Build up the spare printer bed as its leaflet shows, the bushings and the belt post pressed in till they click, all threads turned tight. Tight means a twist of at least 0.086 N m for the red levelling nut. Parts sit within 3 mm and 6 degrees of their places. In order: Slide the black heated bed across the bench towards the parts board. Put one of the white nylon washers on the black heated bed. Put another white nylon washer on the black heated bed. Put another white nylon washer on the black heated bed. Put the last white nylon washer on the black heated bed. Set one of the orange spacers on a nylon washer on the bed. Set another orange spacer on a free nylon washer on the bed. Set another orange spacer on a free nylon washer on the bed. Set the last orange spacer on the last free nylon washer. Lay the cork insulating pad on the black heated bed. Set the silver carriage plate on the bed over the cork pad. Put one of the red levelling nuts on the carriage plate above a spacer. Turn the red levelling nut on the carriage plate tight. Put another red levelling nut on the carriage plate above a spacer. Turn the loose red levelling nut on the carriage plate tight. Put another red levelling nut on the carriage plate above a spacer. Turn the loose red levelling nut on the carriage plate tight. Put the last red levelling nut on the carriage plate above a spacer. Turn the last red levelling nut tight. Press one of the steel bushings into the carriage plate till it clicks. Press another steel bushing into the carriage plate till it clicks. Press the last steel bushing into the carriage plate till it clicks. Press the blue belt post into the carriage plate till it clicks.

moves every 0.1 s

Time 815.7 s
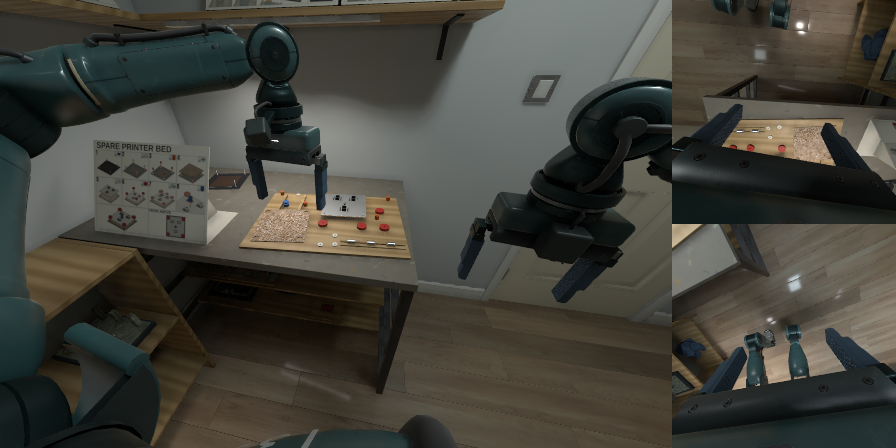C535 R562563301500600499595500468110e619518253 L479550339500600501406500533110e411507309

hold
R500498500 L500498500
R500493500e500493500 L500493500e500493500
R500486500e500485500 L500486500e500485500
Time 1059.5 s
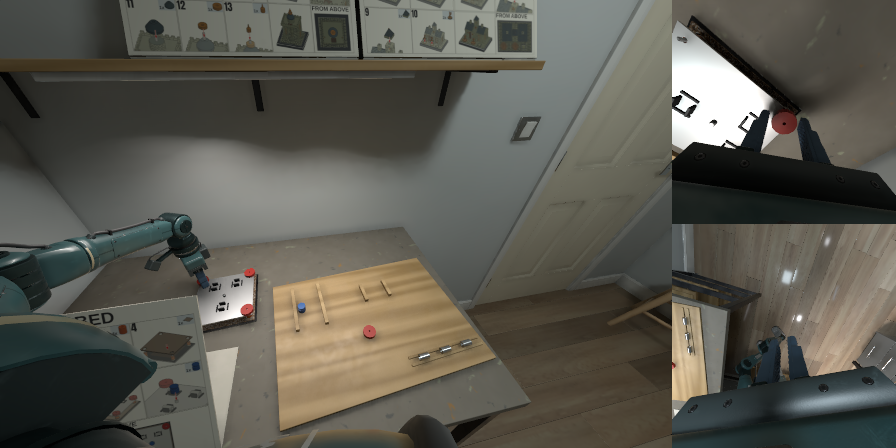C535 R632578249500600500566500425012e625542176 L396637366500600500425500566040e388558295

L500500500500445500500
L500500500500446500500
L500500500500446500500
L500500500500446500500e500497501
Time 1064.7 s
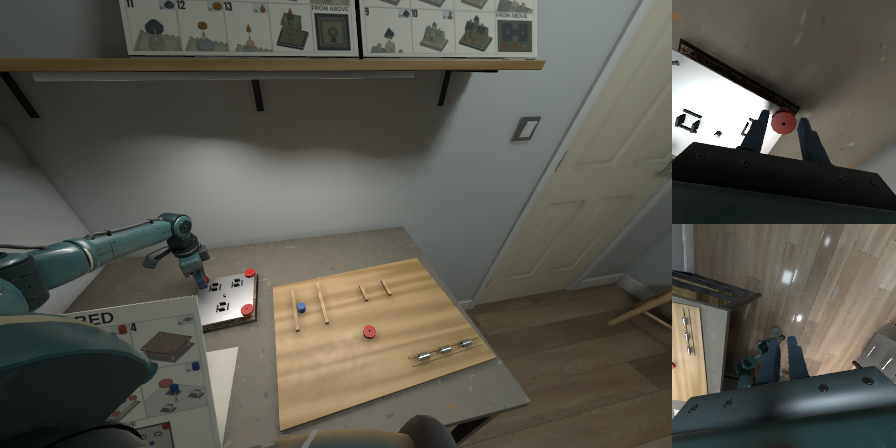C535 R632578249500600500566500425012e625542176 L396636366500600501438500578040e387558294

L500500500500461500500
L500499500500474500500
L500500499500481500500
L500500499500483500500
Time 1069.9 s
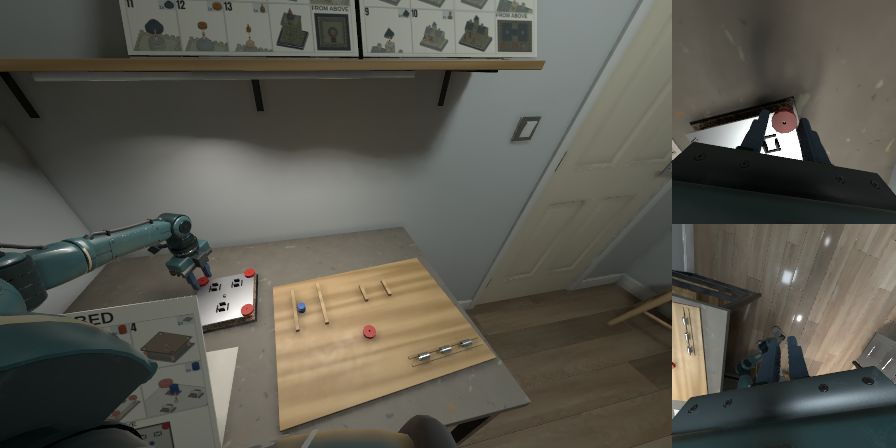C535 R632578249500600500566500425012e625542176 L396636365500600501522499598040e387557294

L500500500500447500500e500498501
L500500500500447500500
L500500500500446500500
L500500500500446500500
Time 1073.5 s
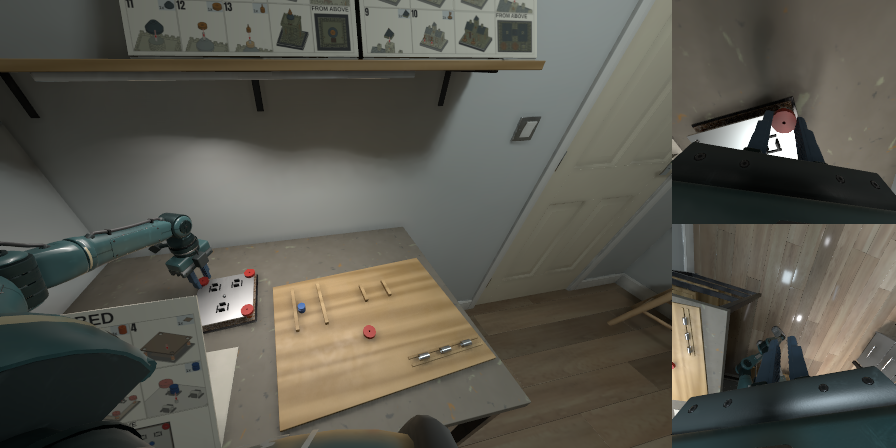C535 R632579249500600500566500425012e625542176 L396637365500600500534500594030e387557295

L500500500500554500500
L500500500500555500500
L500500500500554500500
L500500500500550500500
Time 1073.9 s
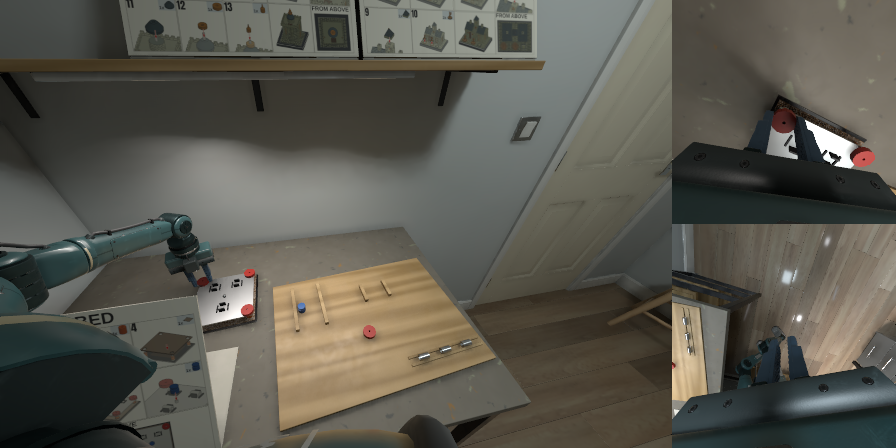C535 R632579249500600500566500425012e625542176 L396637365500600500591500541030e387557294

L500500500500531500500
L500500500500512500500
hold
hold
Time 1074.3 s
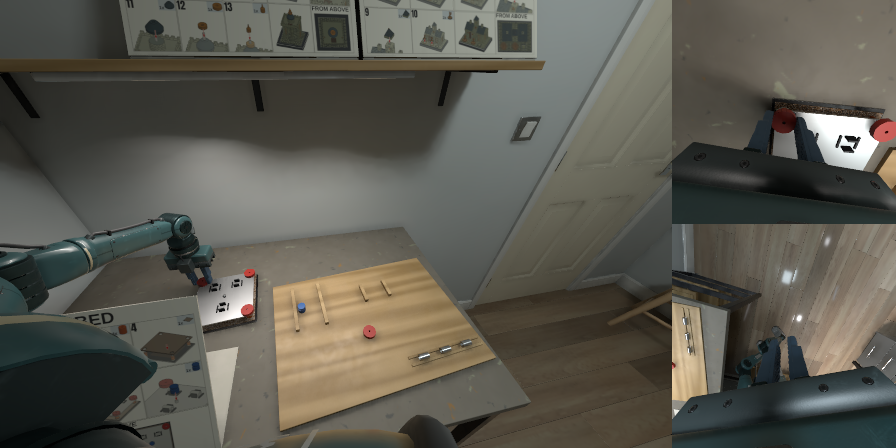C535 R632579249500600500566500425012e625542176 L396637365500600501599500514030e387557294

L500500500500478500510
L500500500500456500500
L500500500500447500500e500497501
L500500500500446500500
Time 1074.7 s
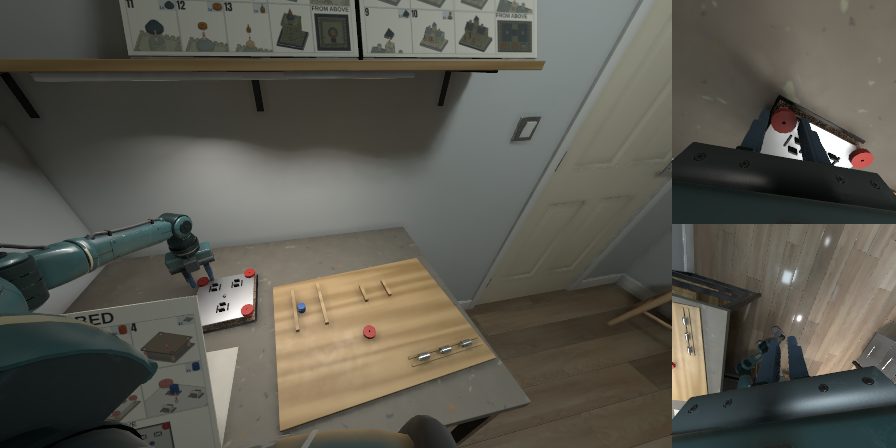C535 R632579249500600500566500425012e625542176 L396637365500600500580500560040e387557295

L500500500500445500500
L500500499500447500500
L500500500500447500500
L500500500500446500500
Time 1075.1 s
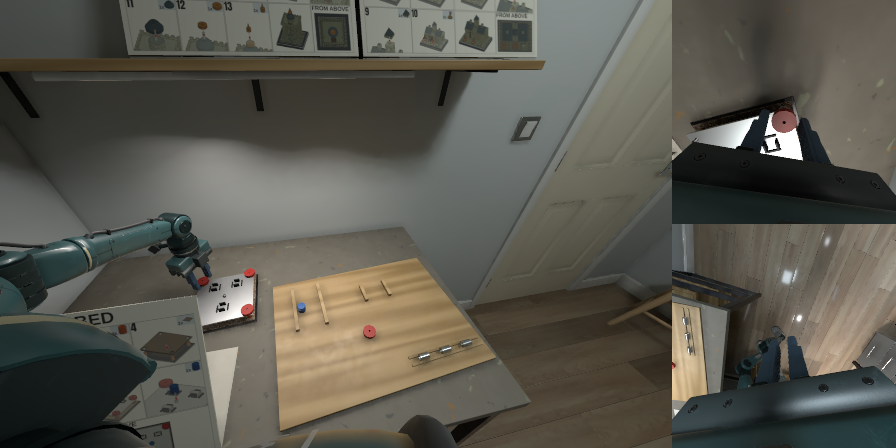C535 R632578249500600500566500425012e625542176 L396636365500600500513500599040e387557294

L500500500500446500500
L500500500500446500500
L500500500500447500500
L500500500500446500500e500498501
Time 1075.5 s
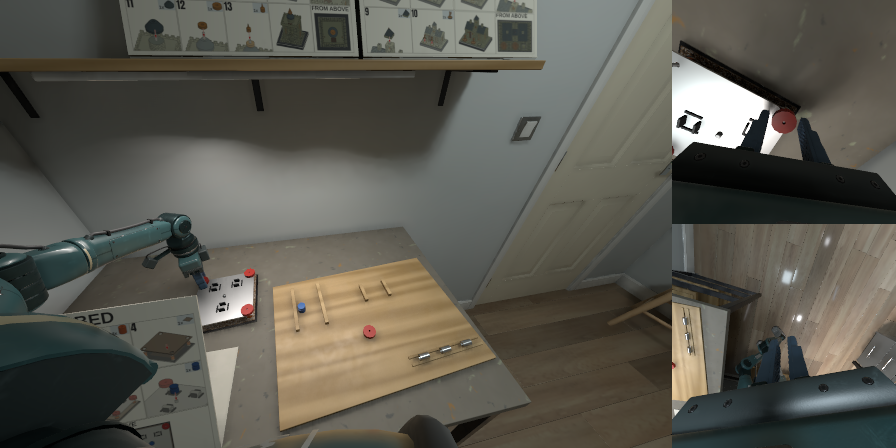C535 R632578249500600500566500425012e625542176 L396636365500600501439500579040e387558294

L500500500500446500500
L500500500500447500500
L500500499500446500500
L500500500500446500500
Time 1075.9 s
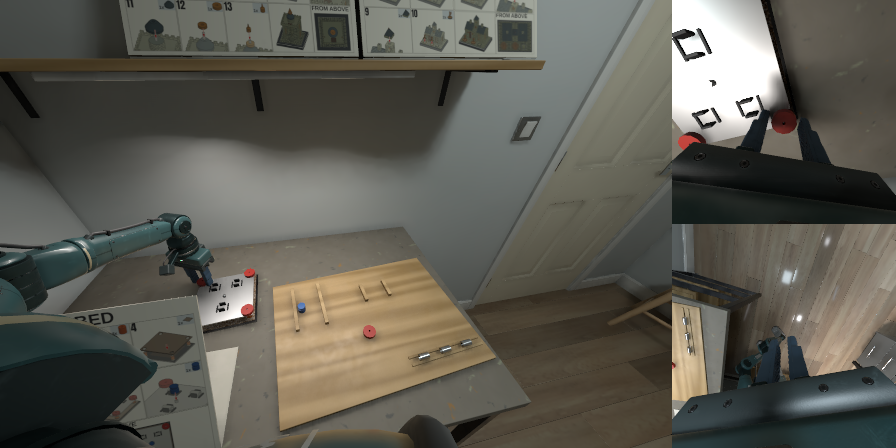C535 R632578249500600500566500425012e625542176 L396637365500600501401500513040e387557294

L500500500500446500500
L500500500500447500500
L500500500500446500500
L500500499500446500500e500498501
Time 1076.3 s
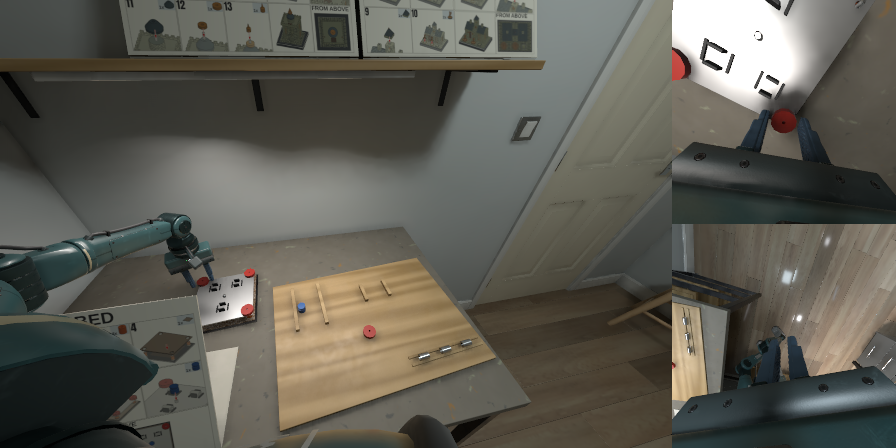C535 R632578249500600500566500425012e625542176 L396636365500600501421501438040e387558294

L500500500500446500500
L500499500500446500500
L500500499500447500500
L500500500500453500484
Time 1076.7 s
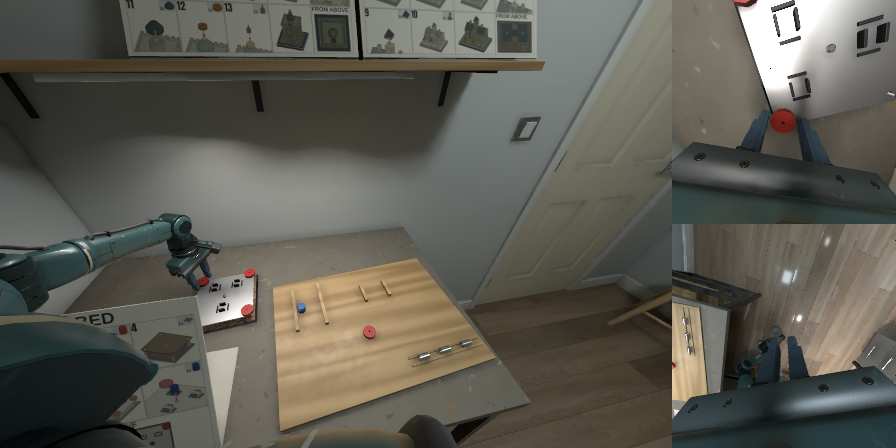C535 R632579249500600500566500425012e625542176 L396637365500600500488500401040e387558294

L500500500500489500500
L501500500500529500500
L500501500500550500500
L500501500500554500500e500497501
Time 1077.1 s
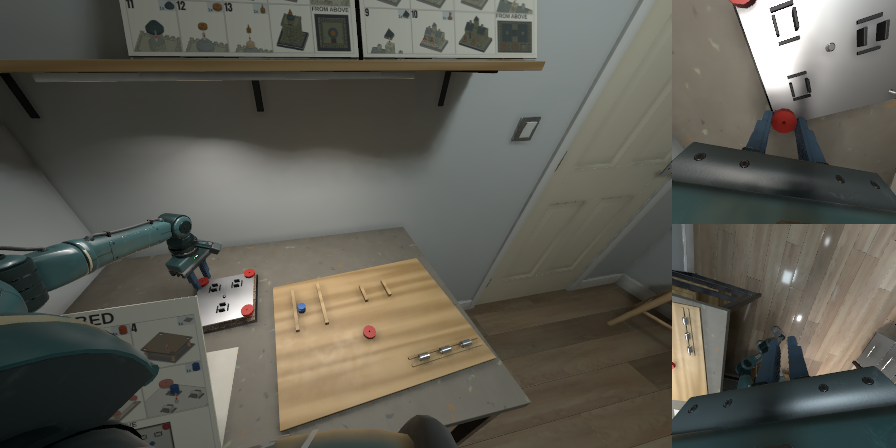C535 R632579249500600500566500425012e625542176 L396637365500600501467501405032e387558294

L500501500500554500500
L500500500500554500490
L500501500500554500500
L500501500500554500500
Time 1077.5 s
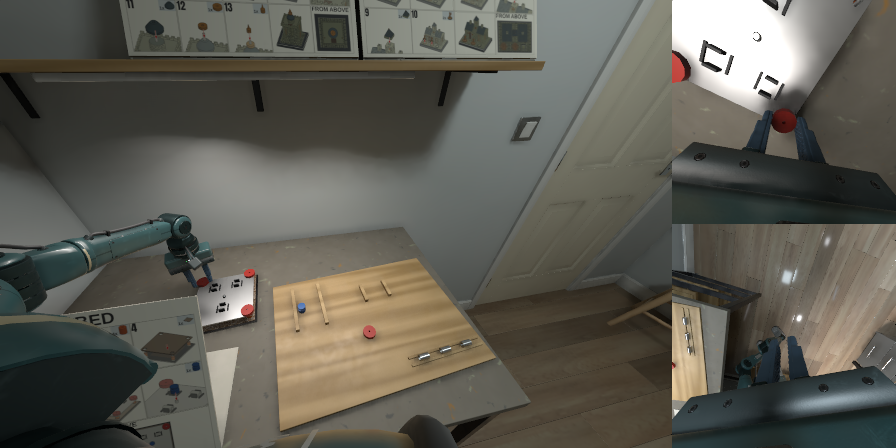C535 R632579249500600500566500425012e625542176 L396637365500600501410500457032e387557294

L500501500499554500500
L501500500499553500500
L501500500500554500500
L501500500500554500500
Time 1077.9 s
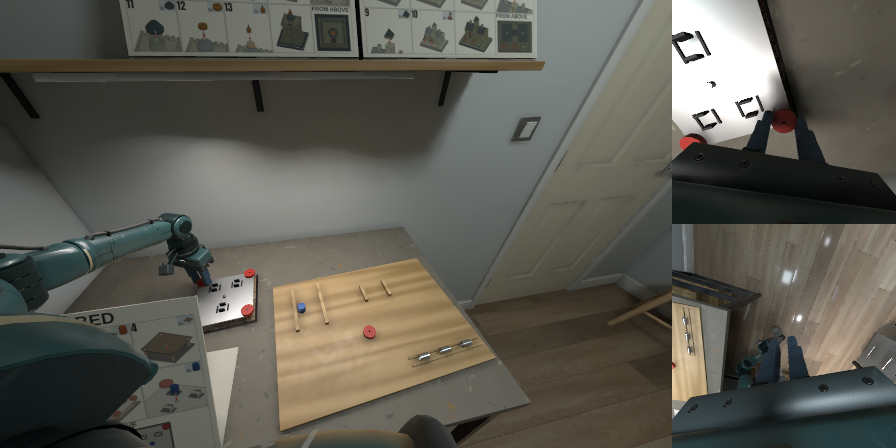C535 R632579249500600500566500425012e625542176 L396637365500600500406500534032e387558294

L500500500500553500500
L501500500500553500500e500498502
L501500500500554500500
L501500500500555500500
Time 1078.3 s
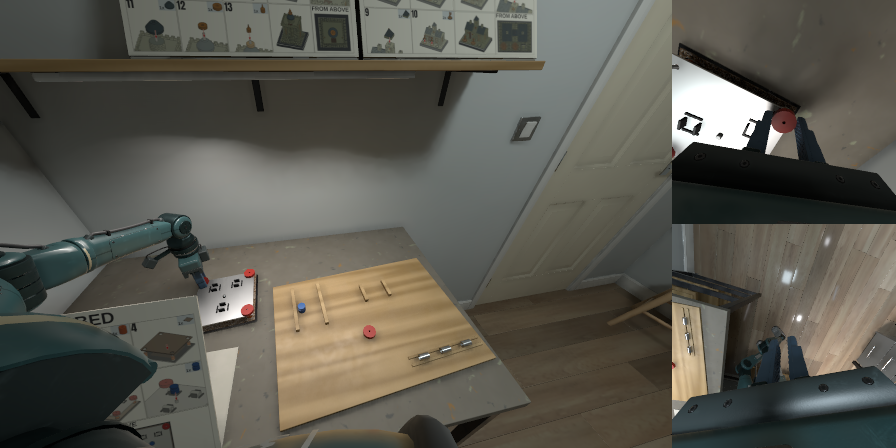C535 R632579249500600500566500425012e625542176 L396637365500600501458499591032e387557294

L501500500499554500500
L501501500499553500500
L501500500499554500500
L500500500499554500500
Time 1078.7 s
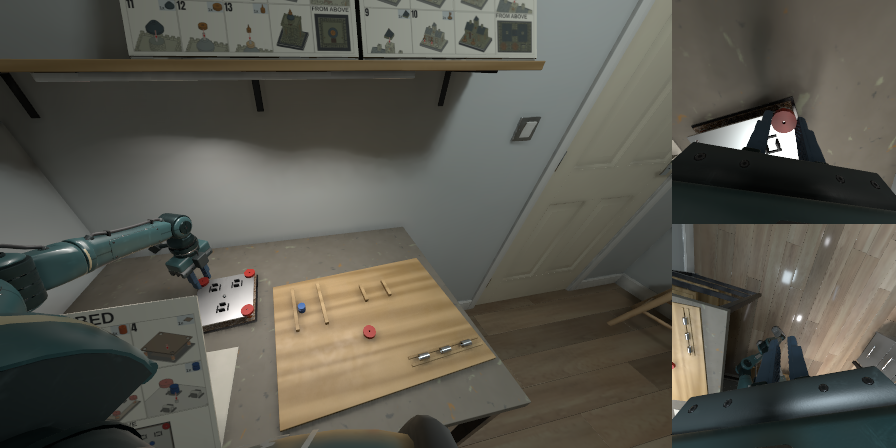C535 R632579249500600500566500425012e625542176 L396637365500600501535499594032e387557294

L500501500499554500500e501497502
L500501499499554500500
L500501500500553500500
L500501500500550500500
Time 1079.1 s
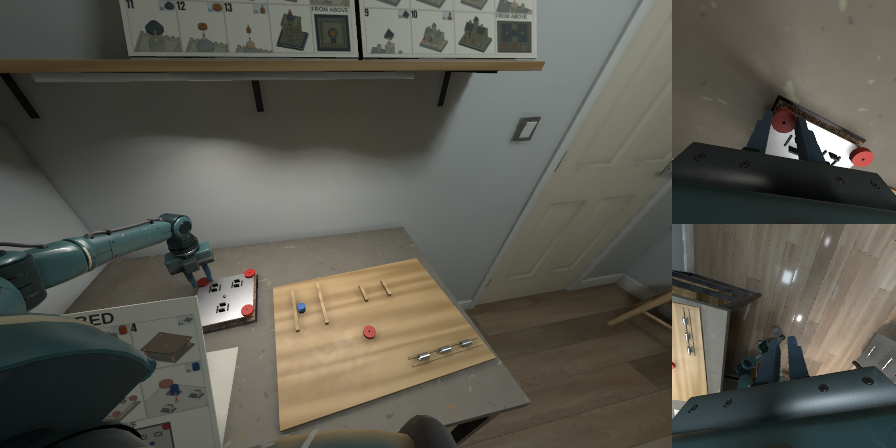C535 R632579249500600500566500425012e625542176 L396637365500600501591500542032e387557294

L500500500500533500500
hold
L500500499500502500500
hold
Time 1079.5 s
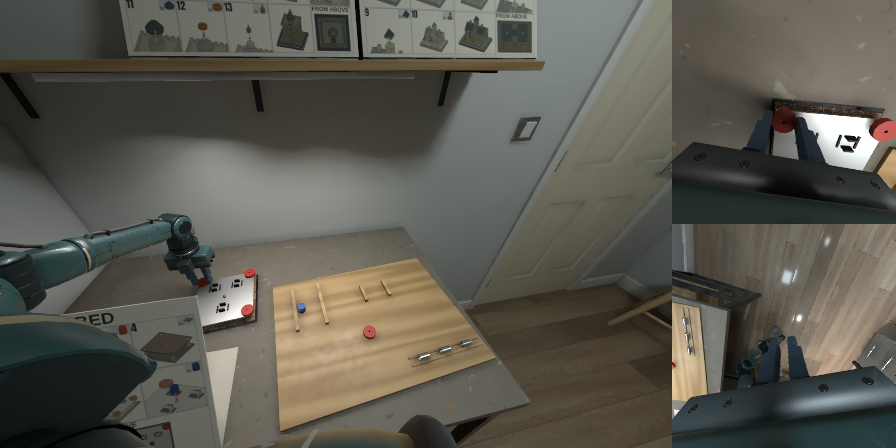C535 R632579249500600500566500425012e625542176 L396637365500600501599500514032e387557294

hold
L500500500500478500510
L500500500500456500508
L500500500500446500500
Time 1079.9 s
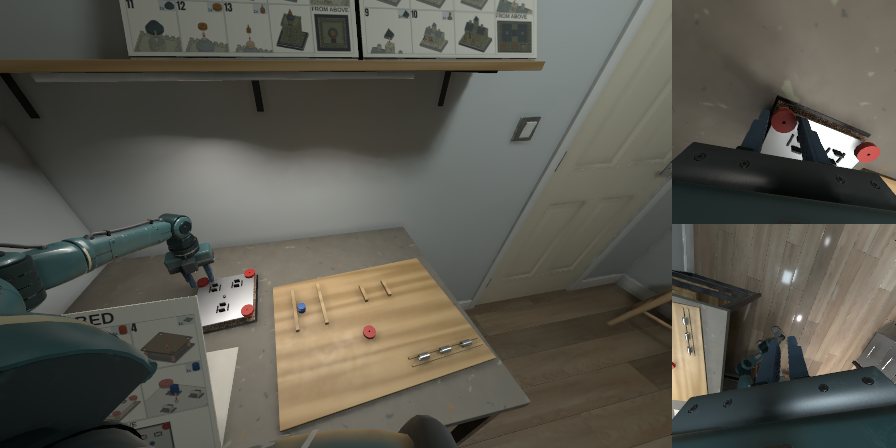C535 R632579249500600500566500425012e625542176 L396637365500600501586500552040e387557294

L500500500500447500500
L500500500500446500500
L500500500500446500500
L500500500500446500500e500498501
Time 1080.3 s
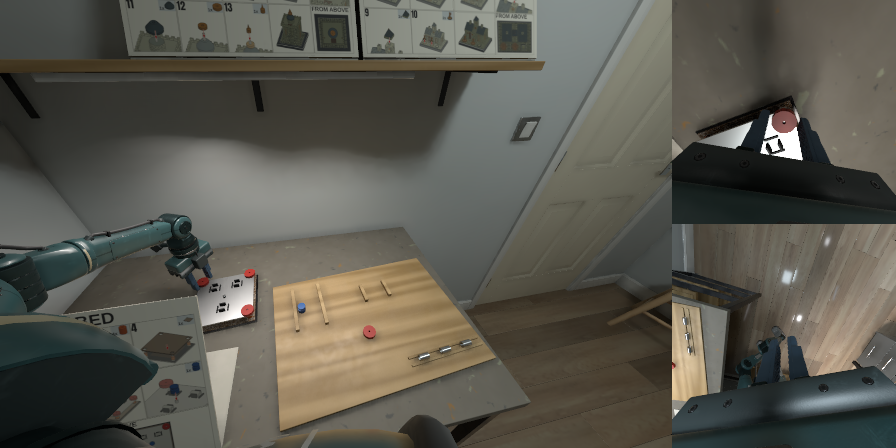C535 R632579249500600500566500425012e625542176 L396637365500600501524499597040e387558294

L500500500500446500500
L500500500500446500500
L500500499500446500500
L500500500500446500500
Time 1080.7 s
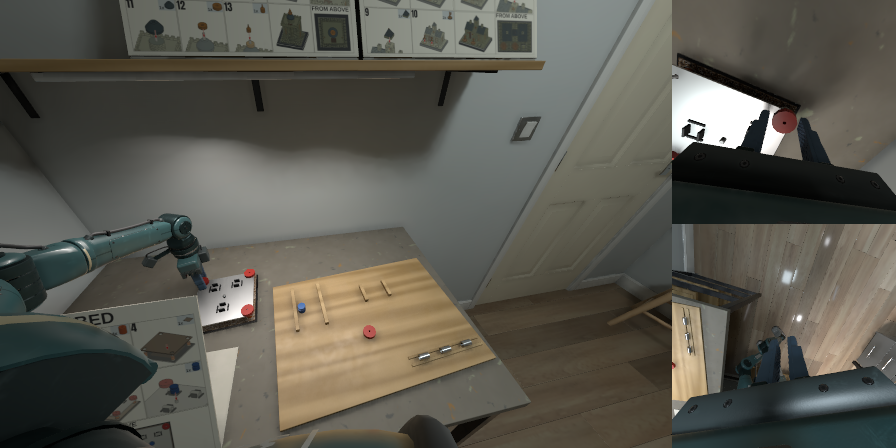C535 R632579249500600500566500425012e625542176 L396637365500600501447499585040e387557294

L500500500500446500500
L500500500500446500500
L500500500500446500500e500497501
L500500500500446500500
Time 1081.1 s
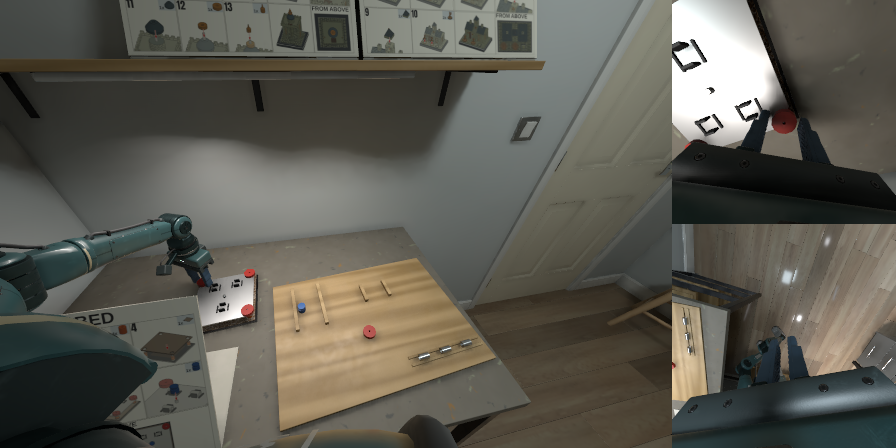C535 R632579249500600500566500425012e625542176 L396637365500600500403500523040e387557294

L500499500500446500500
L500500499500446500500
L500500500500446500500
L500500500500446500500
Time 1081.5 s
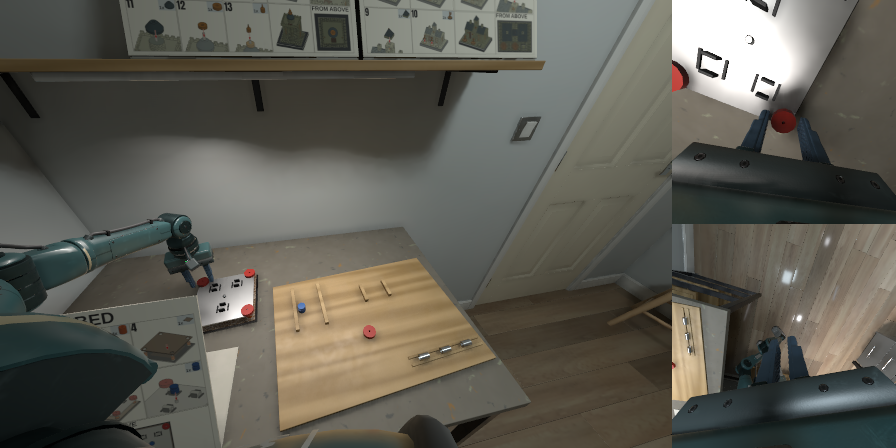C535 R632579249500600500566500425012e625542176 L396636365500600500411500455040e387557294

L500500500500447500500
L500500500500447500500
L500500500500446500500
L500500500500446500500
